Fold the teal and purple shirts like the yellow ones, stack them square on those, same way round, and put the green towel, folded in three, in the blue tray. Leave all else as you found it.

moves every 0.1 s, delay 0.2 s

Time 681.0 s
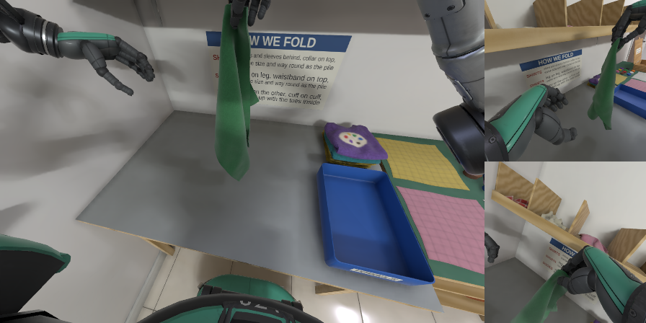C549 R495511340473587541498457590000t517539625i521554627m503549625r487547622l473548610e577531286 L435540346557580482445521419050t515486625i521420625m504421625r488420622l472418609e378544263 E509543

hold
hold
hold
hold
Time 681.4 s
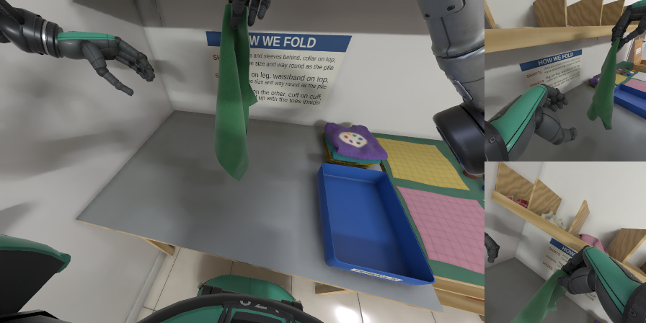C549 R495511340473587541498457590000t517539625i521554627m503549625r487547622l473548610e577531286 L435540346557580482445521419050t515486625i521420625m504421625r488420622l472418609e378544263 E509543

hold
hold
R501500500500498499500 L501500500499500499500
R502500500500496497500 L502502500498499498500
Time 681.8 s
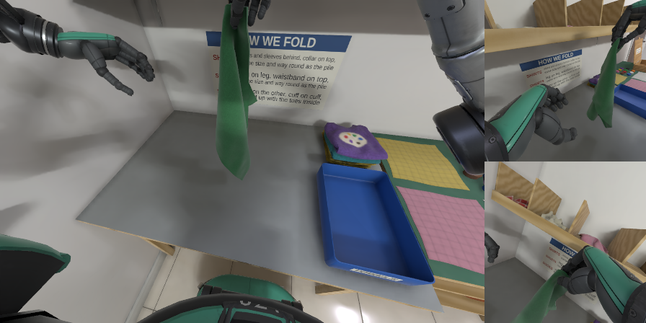C549 R495511340473587541498457590000t517539625i521554627m503549625r487547622l473548610e577531286 L435540346557580482445521419050t515486625i521420625m504421625r488420622l472418609e378544263 E509543

R503501500500493495500 L503503499497498498500
R503501500500491494500 L503504499497498498500
R503502499500490493500 L503505499497498497500
R503502499500489493500 L504506499497498497500
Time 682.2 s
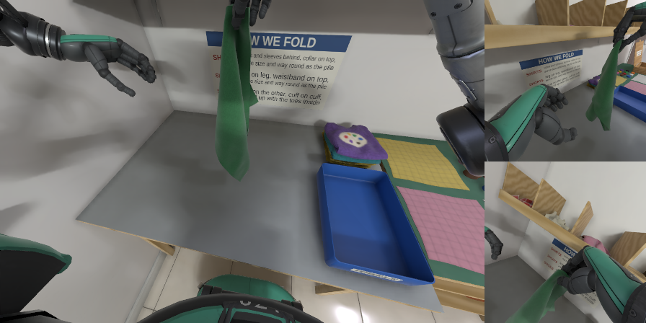C549 R496512340475589538488458590000t517539625i521554627m503549625r487547622l473548610e578531285 L437541346559578481448520417050t515486625i521420625m504421625r488420622l472418609e377544262 E509543

R504502499500489493500 L504505499496498497500
R504502500500489493500 L504505500496498497500
R504502500500490493500 L504505500496498497500
R503502500500490493500 L504506499497498497500
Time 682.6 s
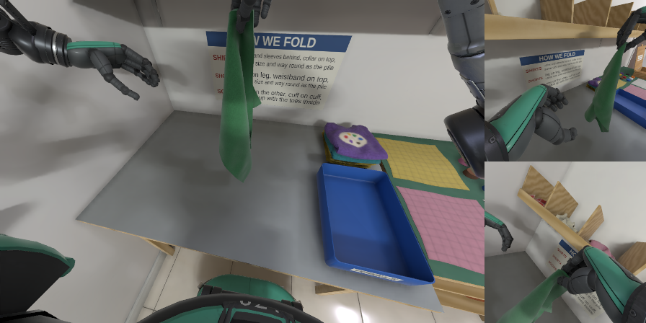C549 R498513339479591535471460587000t517539625i521554627m503549625r487547622l473548610e581532284 L438544346563574479451518415050t515486625i521420625m504421625r488420622l472418609e377545261 E509543

R503502499500489493500 L503505499497497497500
R503502499500489493500 L503505499496497497500
R503502499500489493500 L504504499496498497500
R503502500500490493500 L505505499497498497500
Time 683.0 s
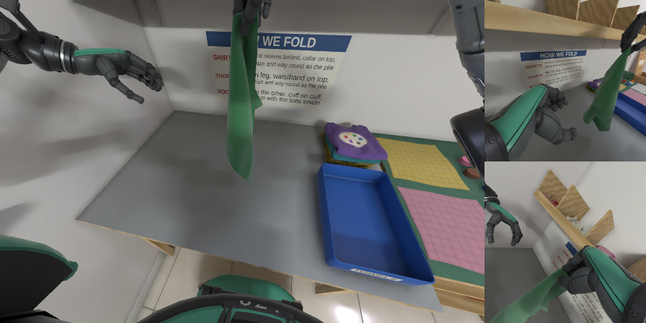C549 R499514339483593532454464581000t517539625i521554627m503549625r487547622l473548610e582532284 L440546346567571477455515412050t515486625i521420625m504421625r488420622l472418609e376544259 E509543

R504502500500490493500 L504505500497498497500
R503502499500490493500 L503505499496498497500
R503502499499490493500 L504505499496498497500
R503503499500489493500 L505505499497498497500
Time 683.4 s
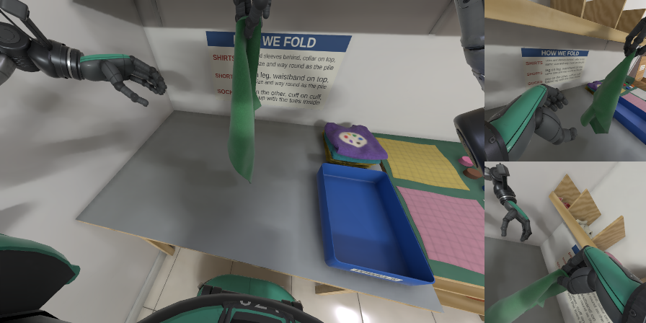C549 R501515339488595530440469574000t517539625i521554627m503548625r487547622l473548610e582531283 L441548345571567476457513410050t515486625i521420625m504421625r488420622l472418609e376545258 E509543

R503503499501489493500 L505505499497498497500
R503503499503489494500 L504505499497497497500
R503502499504490494500 L504505499497497497500
R503503499504490495500 L504505499497497497500
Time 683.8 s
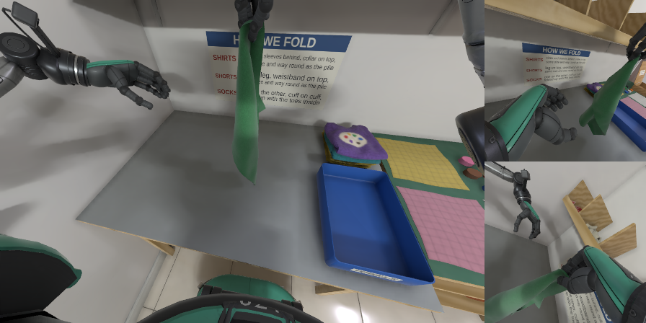C549 R502517339492595530427474563000t518539625i521554627m503548625r487547622l473548610e583531283 L444550345574562475461510409050t515486625i521420625m504421625r488420622l472418609e375544257 E509543

R503503499504489495500 L505505499497498497500
R503503499504489495500 L505504499497498497500
R504502499505489495500 L505505499497498497500
R504503499504490495500i497475489 L505505499498497497500
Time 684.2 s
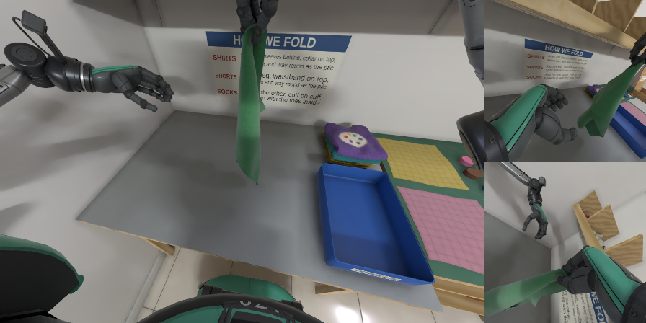C549 R503518339494594534416477550000t518540625i521554627m503548625r487547622l473548610e584532283 L445552345577558475464508407050t515486625i521420625m504421625r488420622l472418609e375544256 E509543

R504503498504489495500 L505505499498497496500
R503503498504489494500 L505504499497498496500
R503502499504489494500 L505504499497498497500
R503503499504490495500 L505504499497498497500
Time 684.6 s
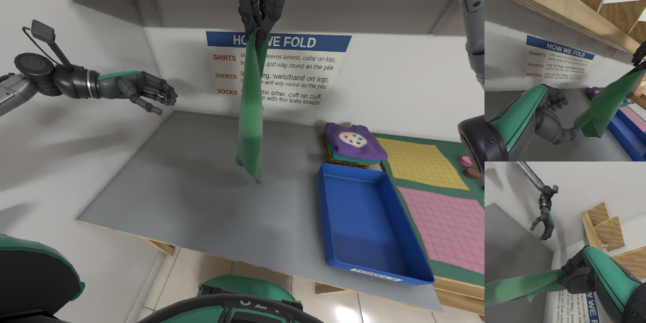C549 R505519338495592539408480535000t519540625i523554627m503547624r487547622l473548610e585534282 L448554345581553476468506405050t515486625i521420625m504421625r488420622l472418609e374543254 E509543

R503503499504490495500 L504505499497497497500
R503503498505489495500 L505505498497497497500e498493497
R503503498504489495500 L505504498498498497500e498493497
R503503499504489495500 L505505499498498497500e499497498
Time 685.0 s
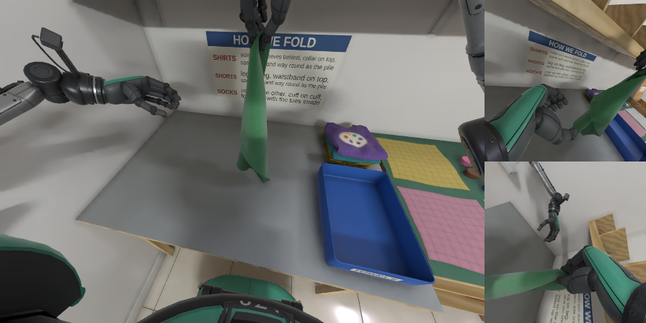C549 R506520338496590544403486520000t519540625i523554627m503546624r487547622l473548610e585534282 L450555344584549477472503404050t515486625i521420625m504421625r488420622l472418609e374542253 E509543

R504502499504489495500 L505505499497498496500e500501499
R503502499504490495500 L505505499497497496500e500503498
R503502499503492495500 L504504499498498497500e500505498
R502502499503494496500 L503502499499498498500e501506500
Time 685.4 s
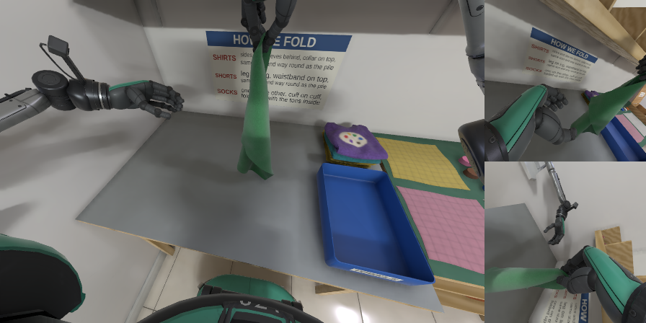C549 R507521338495587548400492504000t519540625i523554627m503546624r487547622l473548610e586535282 L452557344587544478475501403050t515486625i521420625m504421625r488420622l472418609e373542252 E509543

L501501499499499499500
hold
hold
hold
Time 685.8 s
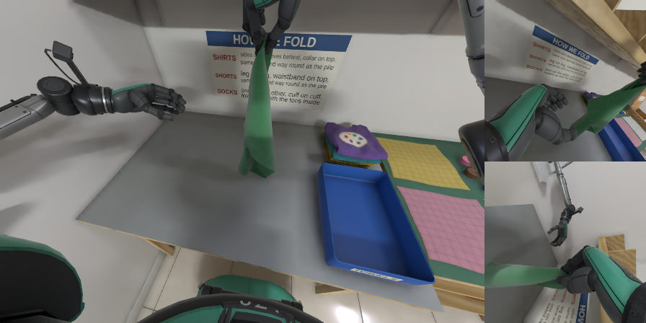C549 R508522338495586550400495499000t519540625i523554627m503546624r487547622l473548610e586535282 L453558343588542478476500403050t515486625i521420625m504421625r488420622l472418609e373543252 E509543

hold
R500499500500499500500
hold
hold
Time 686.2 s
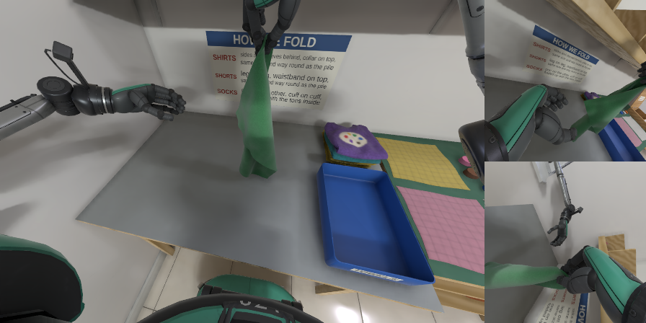C549 R508522338495586550400495499000t519540625i523554627m503546624r487547622l473548610e586535282 L453558343588542478476500403050t515486625i521420625m504421625r488420622l472418609e373543252 E509543

hold
hold
hold
hold
